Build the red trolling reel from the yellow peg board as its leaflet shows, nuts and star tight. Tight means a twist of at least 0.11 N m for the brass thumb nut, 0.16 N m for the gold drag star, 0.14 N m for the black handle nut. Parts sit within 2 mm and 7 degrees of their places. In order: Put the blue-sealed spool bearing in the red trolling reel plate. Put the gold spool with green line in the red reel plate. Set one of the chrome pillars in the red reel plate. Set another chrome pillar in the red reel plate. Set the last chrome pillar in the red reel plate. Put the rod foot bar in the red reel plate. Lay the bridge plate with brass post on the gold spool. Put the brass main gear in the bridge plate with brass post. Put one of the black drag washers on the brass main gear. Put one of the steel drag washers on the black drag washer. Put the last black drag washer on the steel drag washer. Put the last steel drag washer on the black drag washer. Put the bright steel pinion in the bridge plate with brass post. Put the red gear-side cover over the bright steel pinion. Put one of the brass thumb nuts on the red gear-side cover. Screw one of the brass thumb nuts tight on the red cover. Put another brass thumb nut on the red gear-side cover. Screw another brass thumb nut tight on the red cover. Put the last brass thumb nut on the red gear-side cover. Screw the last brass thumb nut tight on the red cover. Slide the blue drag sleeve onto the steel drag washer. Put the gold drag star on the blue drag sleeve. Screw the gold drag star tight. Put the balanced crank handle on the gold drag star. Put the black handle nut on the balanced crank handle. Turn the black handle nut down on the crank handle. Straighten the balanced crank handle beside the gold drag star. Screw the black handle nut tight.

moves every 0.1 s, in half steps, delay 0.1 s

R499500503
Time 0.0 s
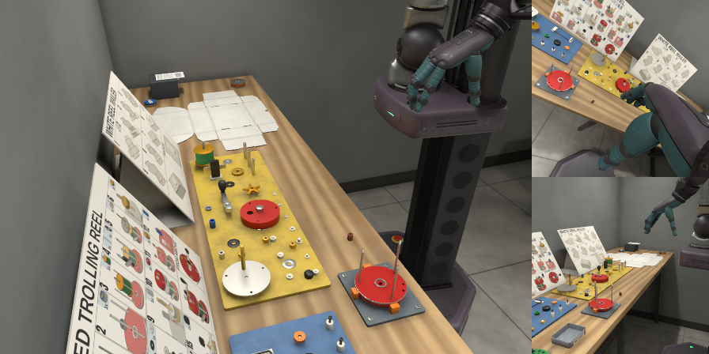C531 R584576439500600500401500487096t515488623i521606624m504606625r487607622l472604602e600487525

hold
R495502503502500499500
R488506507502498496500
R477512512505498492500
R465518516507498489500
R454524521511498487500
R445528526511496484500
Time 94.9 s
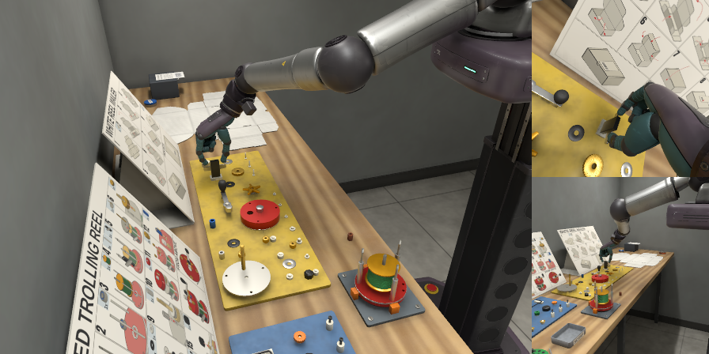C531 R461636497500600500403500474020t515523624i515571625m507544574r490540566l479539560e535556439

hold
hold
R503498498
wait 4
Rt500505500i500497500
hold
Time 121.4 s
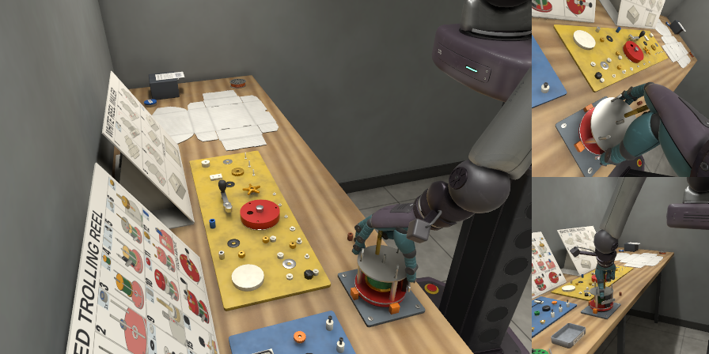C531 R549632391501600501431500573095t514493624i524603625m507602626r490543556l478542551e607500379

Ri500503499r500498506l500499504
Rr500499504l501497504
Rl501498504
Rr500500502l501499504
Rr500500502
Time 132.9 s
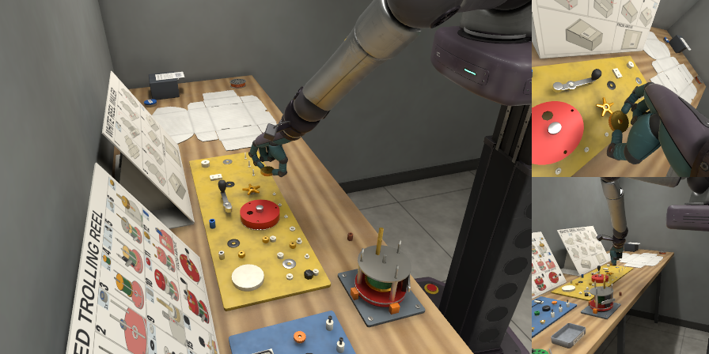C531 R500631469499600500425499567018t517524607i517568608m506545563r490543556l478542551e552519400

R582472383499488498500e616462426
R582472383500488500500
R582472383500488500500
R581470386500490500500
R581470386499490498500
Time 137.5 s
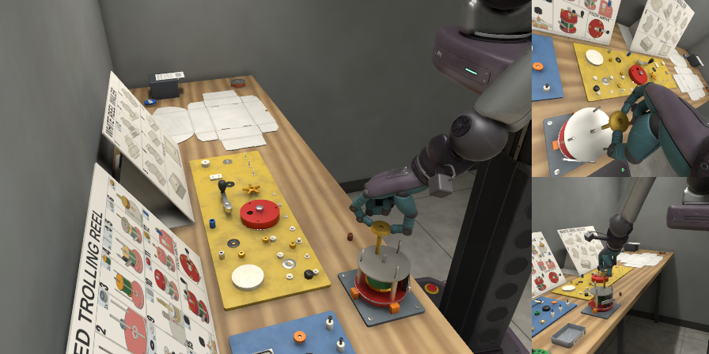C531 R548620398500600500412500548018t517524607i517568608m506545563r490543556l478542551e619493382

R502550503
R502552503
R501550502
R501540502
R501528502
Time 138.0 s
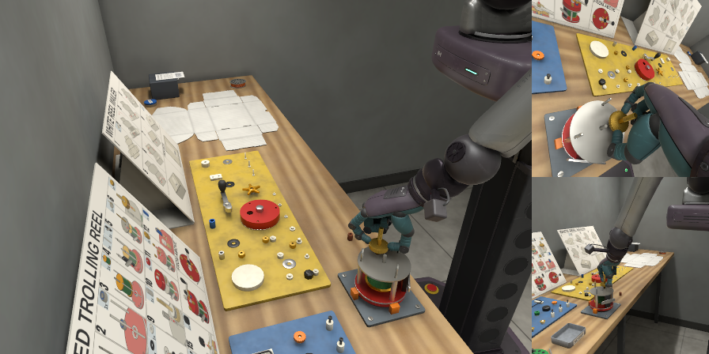C531 R548630398500600500412500548018t517524607i517568608m506545563r490543556l478542551e619503379

hold
R501506502
hold
hold
Rt499503499i501494498
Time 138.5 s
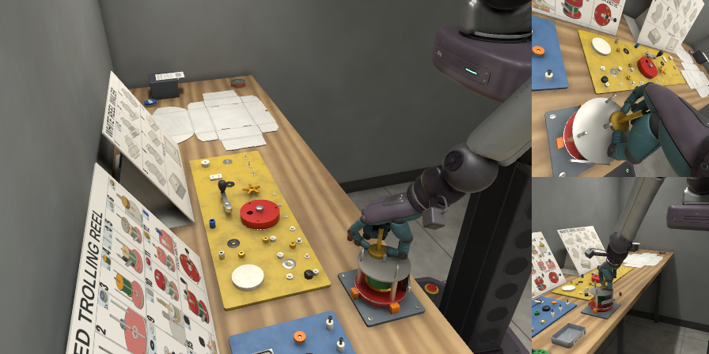C531 R548633398500600500412500548018t516524607i517568608m506545563r490543556l478542551e619507378

Rt500501500i501498500
Rt500499500i500501500
Rt500496500i500503500
Rt499494501i499505500
Rt499496500i499504500
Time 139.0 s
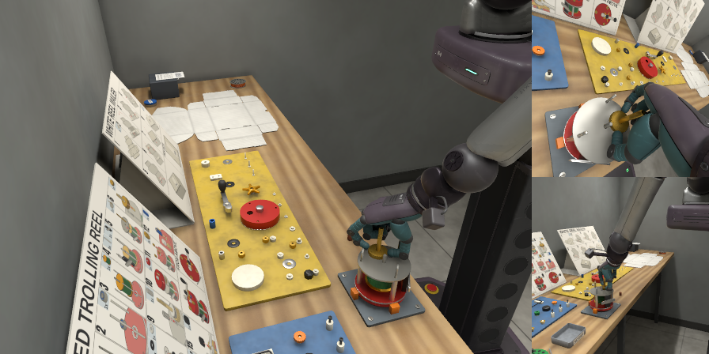C531 R548633398500600500412500548022t516521607i517571608m506545563r490543556l478542551e619507378

Rt500499500m500499504r500499502l500499501
Rl500500502
Rl500500502
Rm500500504r500500502l500500503
Ri500500499m500500505r500497504l501498504
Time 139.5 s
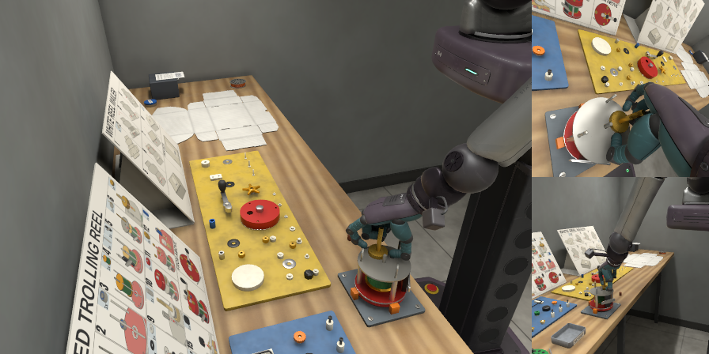C531 R548633398500600500412500548025t516519607i516574608m506544567r490542558l478542553e619507378

Rm500500505r500498506l501499503
Rm500500504r500499505
Rl500500502
Rr500500502
R501484502t500501499i500499500l500499503
R501458502t500505499i500496499m500500499r500500499l501499500
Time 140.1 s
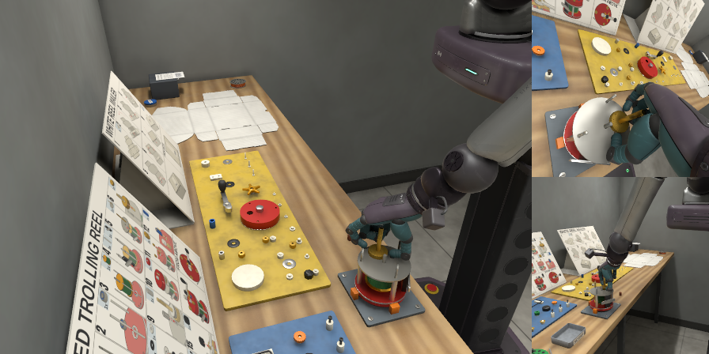C531 R548633398500600500412500548025t516519607i516574607m506543574r490540565l478540558e619507378

R501434502t500502500i500498500m500500501r500500501l501499501
R501420502t501505499i501496499m500500498r500500499l500500499
R491414505t501499500i500502501m500500501r500500501l500500501
R477412512t500498500
R450432525e458438523
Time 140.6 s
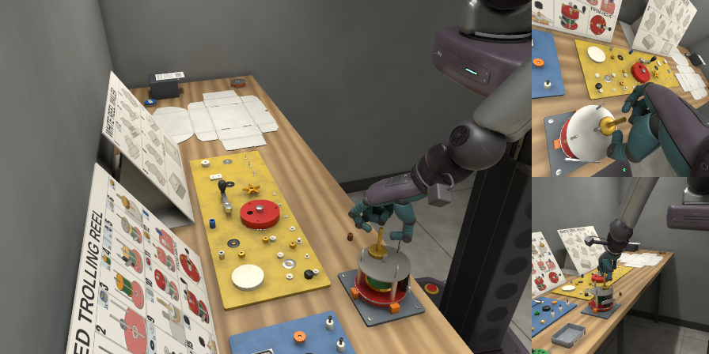C531 R548621398500600500412500548019t517523606i517571607m506543573r490540565l479539559e620495381

R419468537e430478507
R394506549501502502500e404520492
R380530553
R378542557499504503500
R380544556
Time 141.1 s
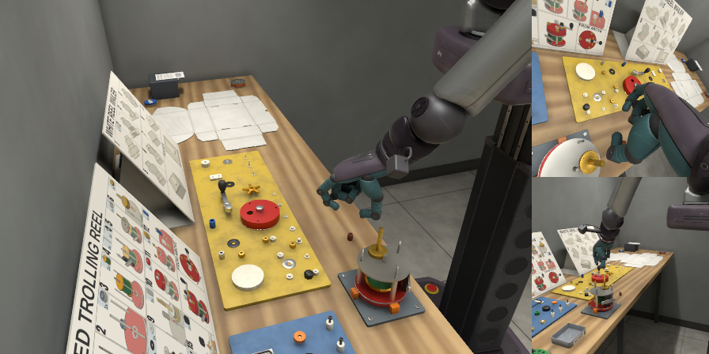C531 R532615405500600501413499549023t516521606i517573608m506543574r490540566l479539559e605491383

R380544556
R380544556501502502500
R380544556
R380544556501504502500
R380544556
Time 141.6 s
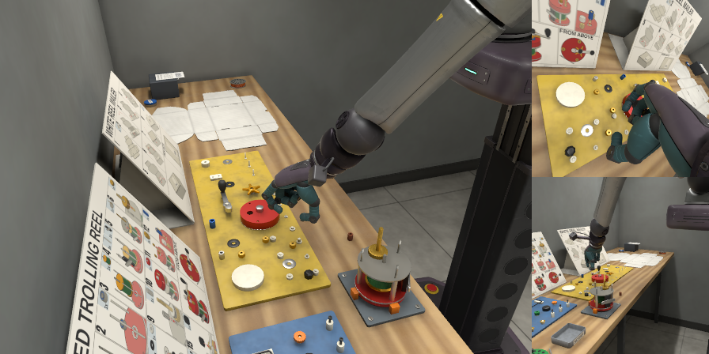C531 R506625416499600501414499550023t516521606i517573608m506543574r490540566l479539559e581502385

R381544555
R391550551499502503500
R409560543
R435564532
R464560517
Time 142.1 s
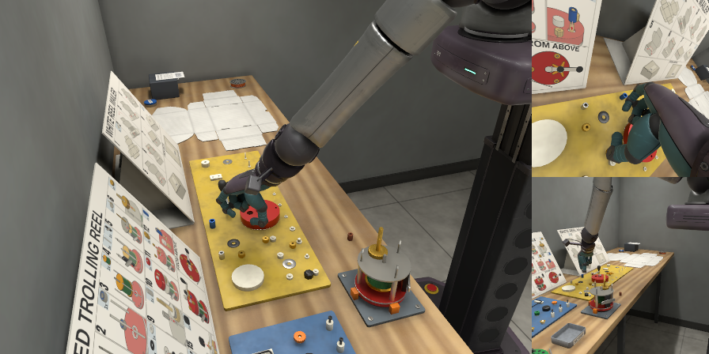C531 R482635426499600501415498552023t516521606i517573608m506543574r490540566l479539559e558514395

R485544509
hold
hold
R501502502
hold
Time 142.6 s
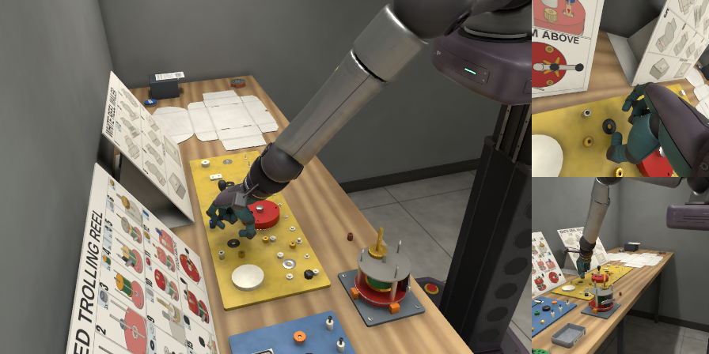C531 R478644428498600501415498552023t516521606i517573608m506543574r490540566l479539559e554523398

hold
R503512501500502500500
R503524501
R503534501
R502534503
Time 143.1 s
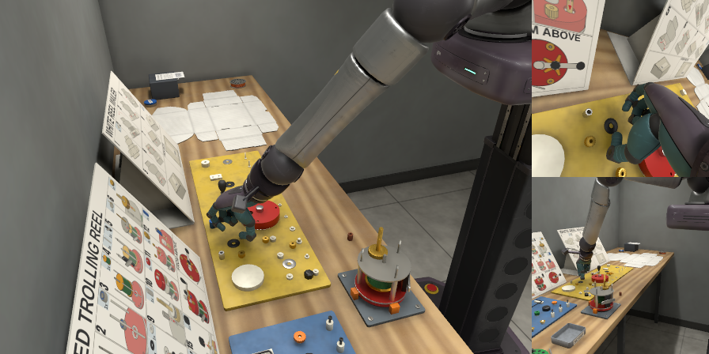C531 R478646428498600501415498553023t516521606i517573608m506543574r490540566l479539559e554524398

R502528503
R501520502
hold
hold
hold
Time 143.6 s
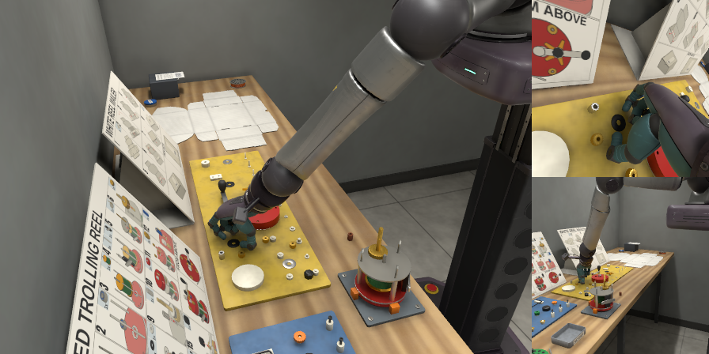C531 R478652428498600501415498553023t516521606i517573608m506543574r490540566l479539559e554530398

Rt501506500i501494500
Rt501504500i500499499
Rt500503499i500497499m500500498r500500499l500500499
Rt500503499i500496499m500500497r500500497l501500497
Rm500500497
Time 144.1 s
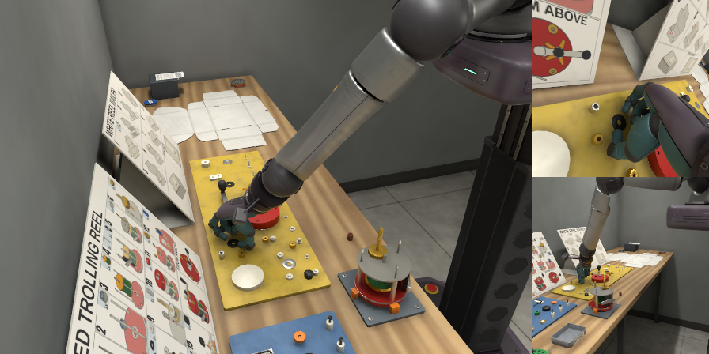C531 R478652428498600501415498553017t517525606i517570607m506544573r490540565l479539559e554530398

Rt500503500m500500497r500500497l501500497
Rt500502501i500496501m500500503r500500503l500500503
Rt500502501
Rt500499501i500501501
Rt500501499i500499499m500500499r500501500l500500499
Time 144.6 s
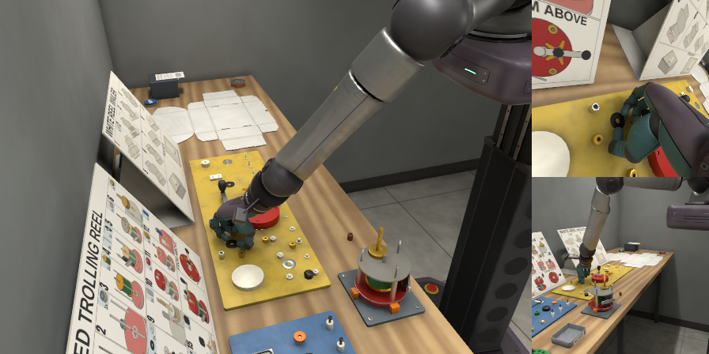C531 R478652428498600501415498553012t517528607i517565608m506543574r490540566l479539559e554530398

Rt501503498i501497498m500500497r500500497l500500497
Rt501504498i501495498m500500497
Rm500500497r500500497l501500497
Rt500504499m500500497r500500497
Rm500500497l501501498
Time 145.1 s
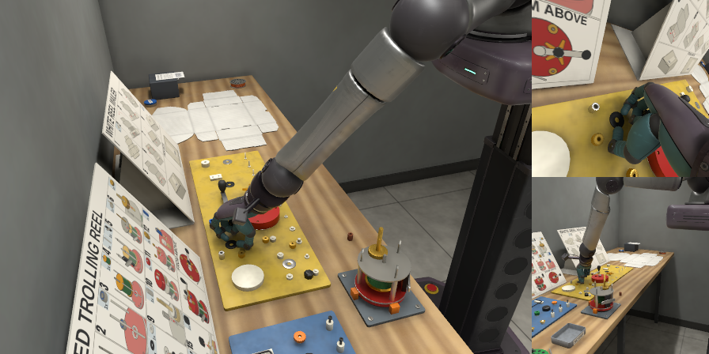C531 R478652428498600501415498553011t518528606i518565608m506543570r491540562l479539556e554530398

Rm500500497r500500497l500500498
hold
Rm500500497r499500497l500500498
hold
R502496503
R502490503m500501498r500501499l500501499
R504474502
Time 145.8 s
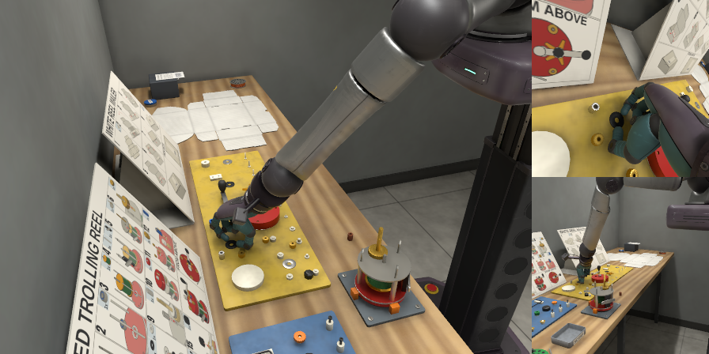C531 R478652428498600501415498553011t518528606i518565608m507544565r490540558l479540553e554530398

R506456499
R523436491r500501499l500501499
R548422483497498499500
R578420470
R604428459r500502499
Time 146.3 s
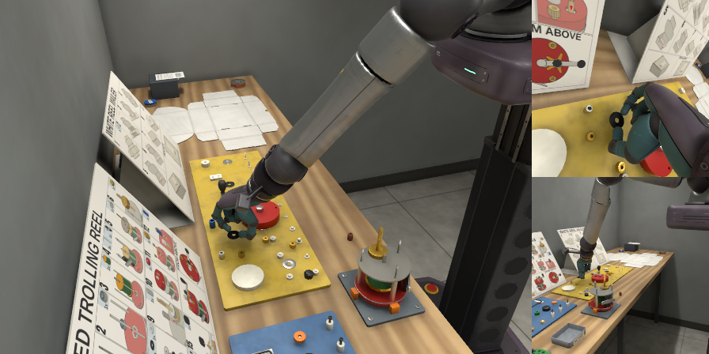C531 R481643427498600501415498553012t517528607i518565608m506545564r490541557l478541551e557521396

R621440453498498501500
R628444449498496501500
R629448451
R628448449497498499500
R629448451497498499500
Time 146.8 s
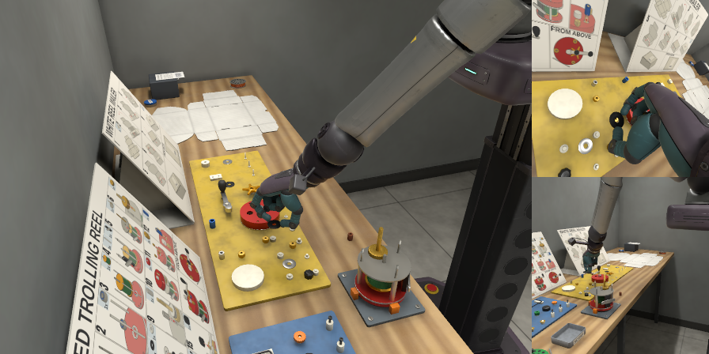C531 R504629417497600499414498551012t517528607i518565608m506545564r490543556l478542551e580509384

R631448450497498499500
R631448450497496499500e631436496
R630448448497496499500e626434508
R626452450e618436518
R620460451496498500500e612444524
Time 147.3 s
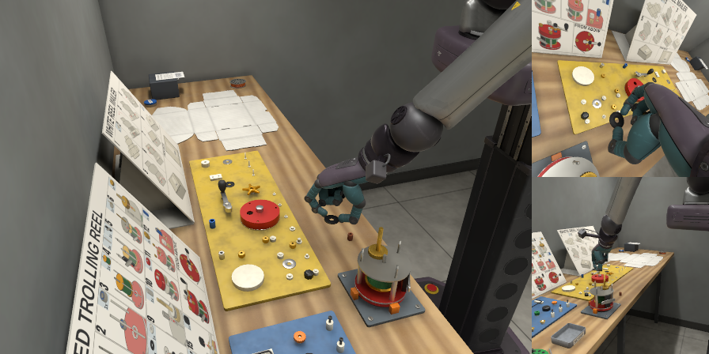C531 R530619406497600497413499549012t517528607i518565608m506545564r490543556l478542551e607497381

R597482463
R564510478
R532524490
R511522498
hold
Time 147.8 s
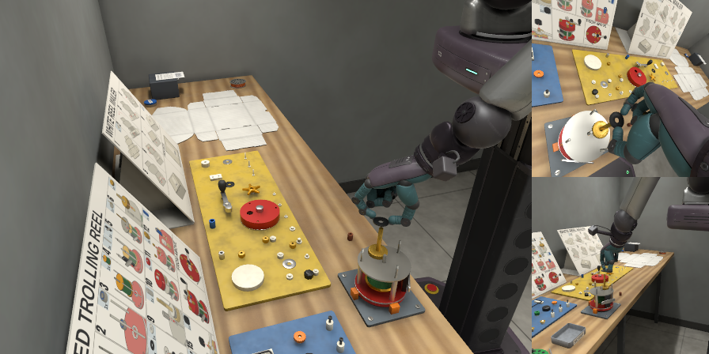C531 R549616399497600495413500549012t517528607i518565608m506545564r490543556l478542551e624492383

hold
R501500502
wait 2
R501500502
R501502502
R501504502
R499506503
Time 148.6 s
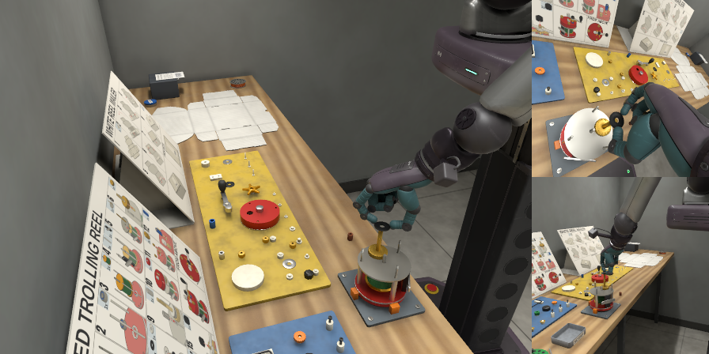C531 R549618398497600495413500548012t517528607i518565608m506545564r490543556l478542551e624493382

hold
R499504503
R501504502
R501504502
hold
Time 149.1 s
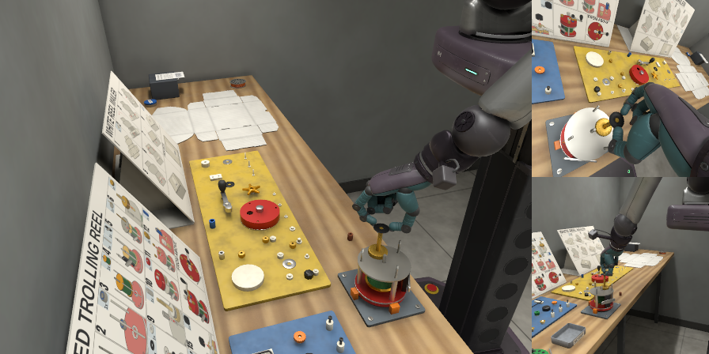C531 R549619399497600495413500548012t517528607i518565608m506545564r490543556l478542551e624494382

hold
hold
R501518502
R501536502
R501554502
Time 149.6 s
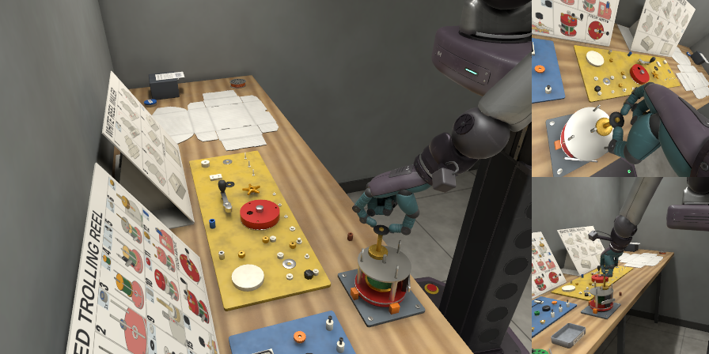C531 R549621399497600495413500548012t517528607i518565608m506545564r490543556l478542551e624495382

R501558502
R499550503
R499538503
R499522503
R501510502
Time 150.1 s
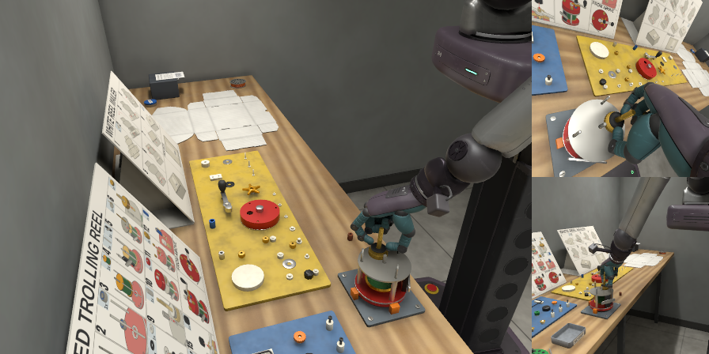C531 R549631398497600495412500548012t517528607i518565608m506545564r490543556l478542551e624506379

hold
hold
Rt499503498i500496499
Rt500501500i500499500
Rt500499500i500501500
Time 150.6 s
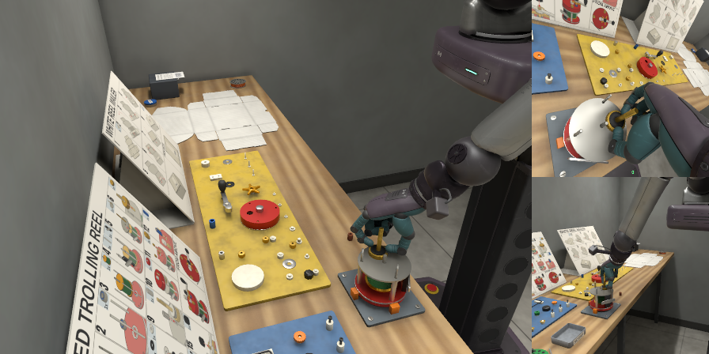C531 R549632398497600495413500548011t517528606i517565608m506545564r490543556l478542551e624508378

Rt500496500i500503500
Rt500494501i500506500
Rt499494500i499507500m500499505r500498504l500500503
Rm500499507r500499504l500499503
Rm500499507r500498507l501498506
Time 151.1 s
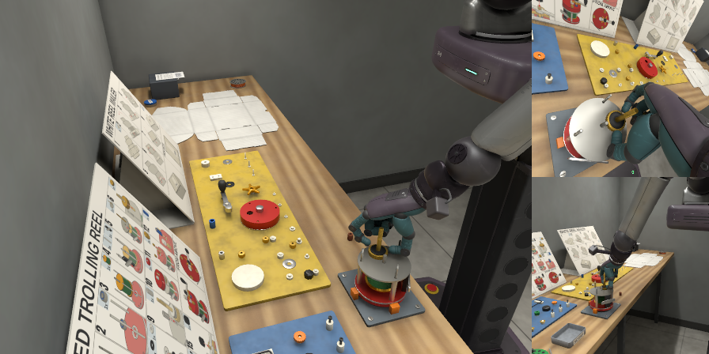C531 R549632398497600495413500548021t517522607i517572608m507544566r490542558l478541553e624508378

Rm500500505
Rm500500504r499500503l500500503
Rr500500502l500500502
Rr500500502
hold
Rr500500501l500500501
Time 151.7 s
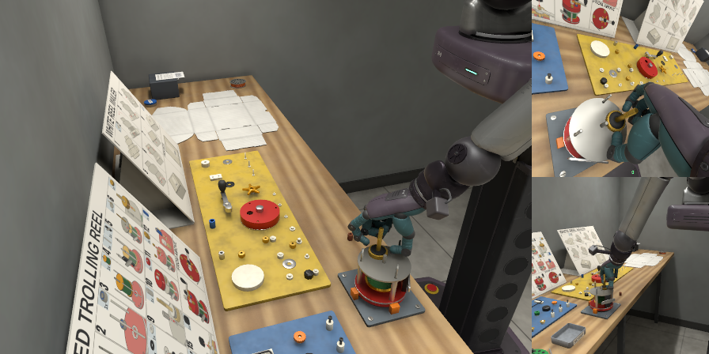C531 R549632399497600495413500548022t516521606i517573608m506543574r490541565l478539559e624508378

hold
R501484502
R501460502
R501436502
R501422502
R491418505500498500500
R477416509502494499500
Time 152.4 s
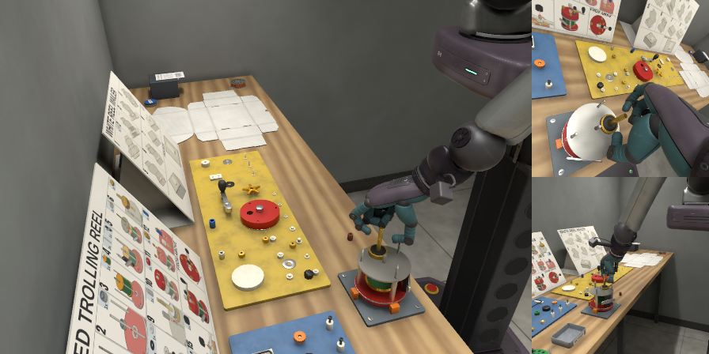C531 R549623398497600495413500549022t516521606i517573608m506543574r490541566l478540559e624499380

R452440517502486499500
R420480527504480500500
R398522533504474500500
R386548536504472500500
R384558537503470501500e413602471
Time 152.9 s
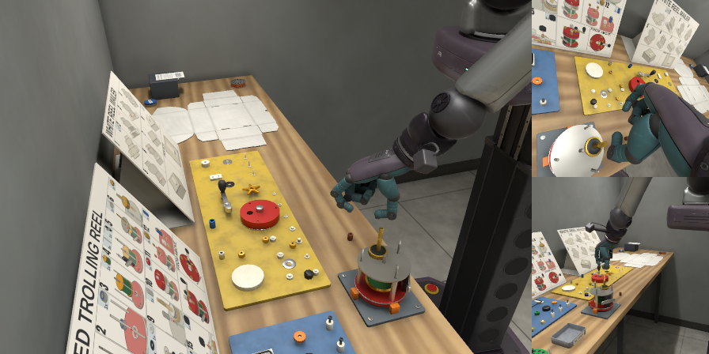C531 R538614402498600497408500540022t516521606i517573608m506543574r490541566l478540559e616492382

R385562538503470501500e414610477
R393566536503472501500e421616484
R405572531503476501500
R425580526503480501500
R447584520501486502500
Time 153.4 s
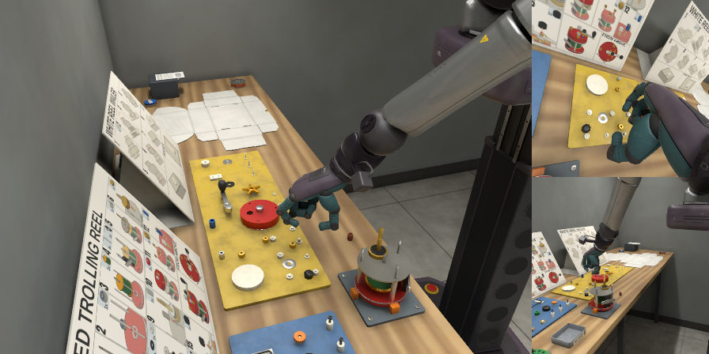C531 R515627409499600499402499520022t516521606i517573608m506543574r490541566l478540559e597513378

R469580514
R486566508499496503500
R495546503
R501526502
hold
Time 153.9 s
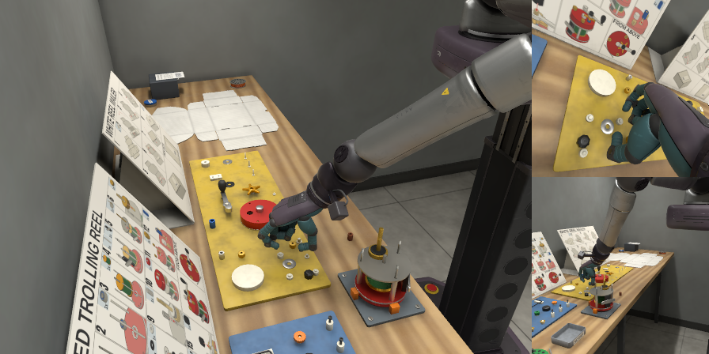C531 R507643411499600500401499513022t516521606i517573608m506543574r490541566l478540559e592532379

hold
R501498502
hold
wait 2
R501512502
R502526503
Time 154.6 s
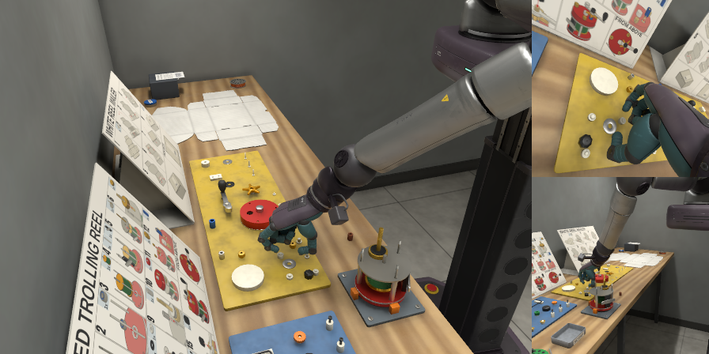C531 R507644411498600500401498513022t516521606i517573608m506543574r490541566l478540559e592534379

R502536503e505538504
R502534503e503538505
R501526502e500528504
R501518502e498518504
R501510502e501510502
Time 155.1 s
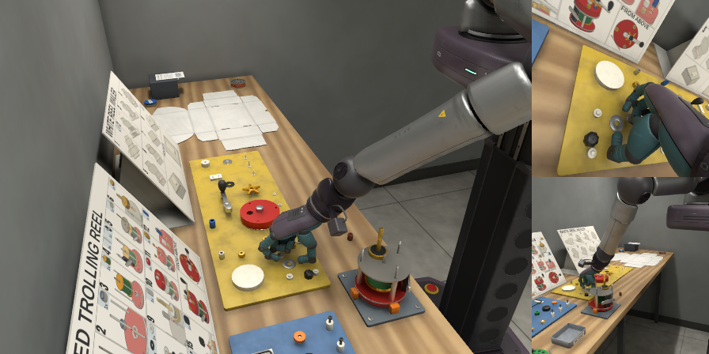C531 R507651411498600500401498513022t516521606i517573608m506543574r490541566l478540559e593540379

Re503506501
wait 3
R501500502
hold
hold
Rt501505500i501490500
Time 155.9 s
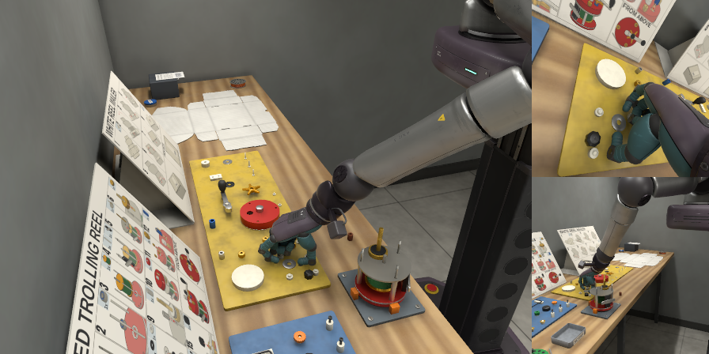C531 R507652411498600500401498513022t516521606i517573608m506543574r490541566l478540559e593541380

hold
Ri501495500
Ri500497500
hold
Rt500503500
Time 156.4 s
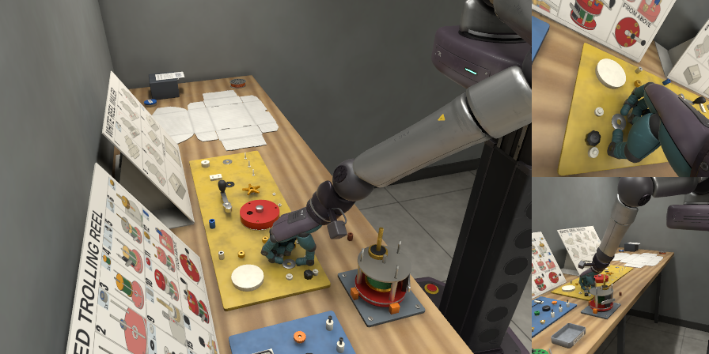C531 R507652411498600500401498513013t517526606i518564608m507543574r490541566l478540559e593541380

Rt500504500
Rt500501499i500498499
Rt501503498i501495498m500500498r500500498l501500498
Rt500504498m500500497r500500497
Rm500500497l501500497
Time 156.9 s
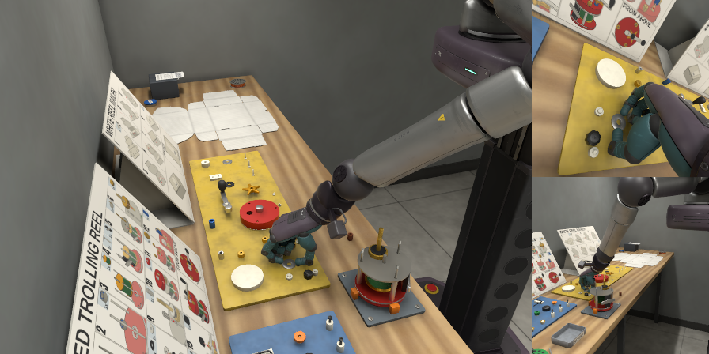C531 R507652411498600500401498513012t517527607i518564608m507543573r490541565l479540558e593541380

Rm500500497r500500497
Rm500500497r500500497l500500498
Rm500500497l500500498
Rm500500497r500500497l500501498
hold
